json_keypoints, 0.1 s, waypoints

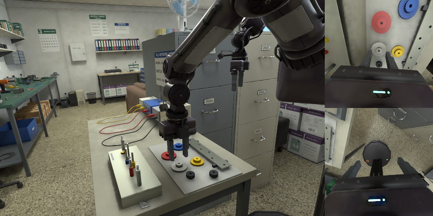R 301 -61 215, 0 0 -100, 0 -100 0, 110. L 373 384 55, 0 0 -100, -53 -85 0, 40. Base. Camera 95 846 372, 56 -78 -27, -82 -57 -5
{"right": {"points": [300.8, -60.4, 335.2, 300.5, 4.4, 215.1, 300.6, -125.6, 215.3]}, "left": {"points": [373.1, 384.2, 175.2, 356.8, 358.4, 55.4, 388.7, 409.5, 55.1]}, "base": [0.0, 0.0, 0.000]}

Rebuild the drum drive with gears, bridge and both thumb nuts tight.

{"right": {"points": [300.6, -60.8, 335.1, 300.5, 4.2, 215.1, 300.5, -125.8, 215.2]}, "left": {"points": [372.8, 383.6, 175.3, 357.0, 358.2, 55.3, 388.6, 409.4, 55.4]}, "base": [0.0, -0.1, 0.000]}
